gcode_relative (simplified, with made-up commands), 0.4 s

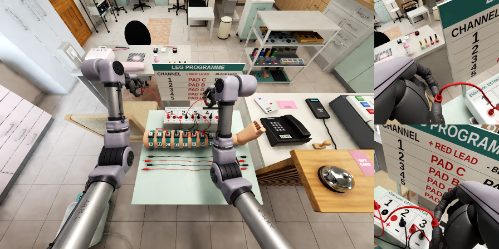R 631 -95 1086, -14 33 -93, 99 14 -9, 0, tips 14 36 108, 22 57 110, 5 45 64, -12 43 56, -28 40 52. L 686 234 1102, -13 -30 -95, -99 9 11, 0, tips 15 -36 108, 22 -56 110, 5 -45 63, -12 -42 57, -28 -40 52. Base. Head 0 60. Camera 227 0 1579, 50 0 -87, 0 -100 0

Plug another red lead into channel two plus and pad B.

T1 G91 G1 X17.1 Y82.0 Z-43.2 A11.7 B1.3 C11.4 S0.0
T1 M100 (thumb) 1.7 8.6 -5.3
T1 M100 (index) -1.0 -7.0 -6.0
T2 G91 G1 X-67.2 Y-40.6 Z-16.7 A-8.8 B3.2 C-9.3 S0.6
T2 M100 (thumb) 0.6 -7.2 -4.1
T2 M100 (index) 0.0 5.0 -4.0
M100 (base) 0.3 0.1 0.0
